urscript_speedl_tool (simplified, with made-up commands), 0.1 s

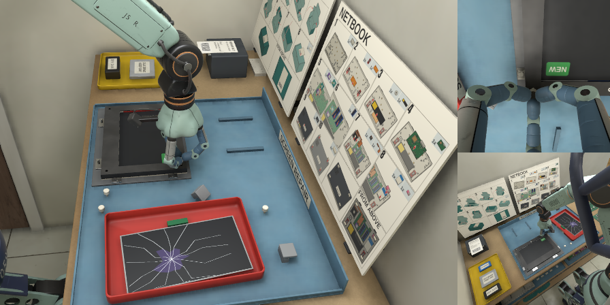R -69 623 715, 0 100 0, 34 0 94, 6, tips 0 -13 132, 10 6 132, -8 4 132. Base. Camera 662, 4 64 77, 100 -6 0

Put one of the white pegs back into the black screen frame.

speedl(in_tool([-0.004, 0.004, 0.007, 0.00, 0.00, 0.00]), a=5)
rq_move(255)
set_thumb([0.000, 0.000, 0.000])
set_index([0.000, 0.000, 0.000])
set_middle([0.000, 0.000, 0.000])
set_base([0.000, 0.000, 0.00])
